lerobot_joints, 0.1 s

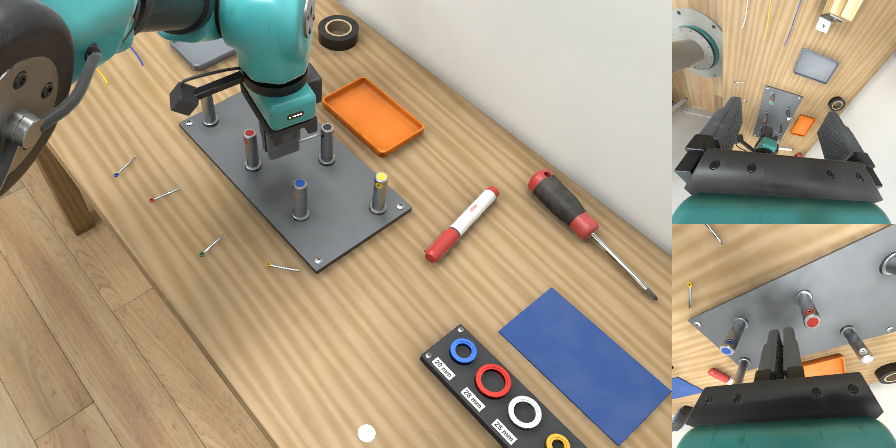R joints -29 64 74 -22 54 54, 700 87 70, 1 0 -100, 19 98 0, 4. L joints -2 32 79 -22 72 -71, 674 358 296, 0 1 -100, 99 17 0, 94. Camera 408 -373 645, 38 45 -81, 79 -61 2
{"right_j1.pos": -28.6, "right_j2.pos": 63.5, "right_j3.pos": 73.8, "right_j4.pos": -22.0, "right_j5.pos": 54.3, "right_j6.pos": 54.1, "right_grip.pos": 5, "left_j1.pos": -1.9, "left_j2.pos": 31.9, "left_j3.pos": 78.5, "left_j4.pos": -21.5, "left_j5.pos": 71.7, "left_j6.pos": -71.4, "left_grip.pos": 100}

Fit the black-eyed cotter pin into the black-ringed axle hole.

{"right_j1.pos": -28.4, "right_j2.pos": 63.7, "right_j3.pos": 73.4, "right_j4.pos": -22.0, "right_j5.pos": 54.4, "right_j6.pos": 53.9, "right_grip.pos": 0, "left_j1.pos": -1.9, "left_j2.pos": 31.9, "left_j3.pos": 78.5, "left_j4.pos": -21.5, "left_j5.pos": 71.7, "left_j6.pos": -71.4, "left_grip.pos": 100}
